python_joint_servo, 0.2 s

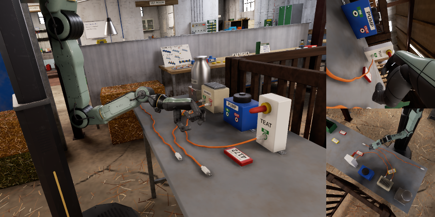R joints 46 -8 121 -21 -45 -21, 397 -429 102, -5 -72 -69, 82 -42 38, 15, tips 22 32 128, 23 80 131, 8 52 90, -13 49 79. Torso joints 680. Base. Camera -130 -1015 482, 51 79 -34, 82 -57 -9
arm.servo_j([0.802, -0.135, 2.112, -0.358, -0.785, -0.359])
arm.gripper.move(0.015)
arm.move_thumb(0.022, 0.032, 0.128)
arm.move_index(0.023, 0.080, 0.131)
arm.move_middle(0.008, 0.052, 0.090)
arm.move_ring(-0.013, 0.049, 0.079)
torso.move(0.680)
base.move(0.000, 0.000, 0.000)

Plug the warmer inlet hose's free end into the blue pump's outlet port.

arm.servo_j([0.935, -0.101, 2.087, -0.145, -0.798, -0.681])
arm.move_middle(0.008, 0.052, 0.089)
